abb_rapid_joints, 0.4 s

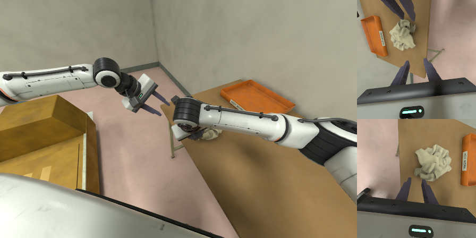R joints 77 5 -88 100 52 -102 56, 456 24 909, 42 -11 -90, 50 -80 34, 36. L joints 87 65 -89 119 77 -55 -71, 510 192 976, 46 -36 -82, -64 50 -58, 49. Torso joints 376. Base. Head 15 48. Camera 146 21 1343, 65 17 -74, 26 -97 0
T_ROB_R: MoveAbsJ [76.6,4.9,-87.8,100.4,52.0,-101.7,56.3], vmax, fine, tool0;
T_ROB_R: g_MoveTo 36.2;
T_ROB_L: MoveAbsJ [87.4,65.0,-89.4,118.6,77.3,-55.1,-71.0], vmax, fine, tool0;
T_ROB_L: g_MoveTo 48.9;
Set_torso [375.6];
Set_base [0.0,0.0,0.0];
Set_head [15.0,47.9];

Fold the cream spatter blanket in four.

T_ROB_R: MoveAbsJ [76.1,-2.1,-93.1,87.4,50.8,-99.9,47.4], vmax, fine, tool0;
T_ROB_R: g_MoveTo 31.2;
T_ROB_L: MoveAbsJ [87.4,65.0,-89.4,118.6,77.3,-55.1,-71.1], vmax, fine, tool0;
Set_head [14.9,47.9];
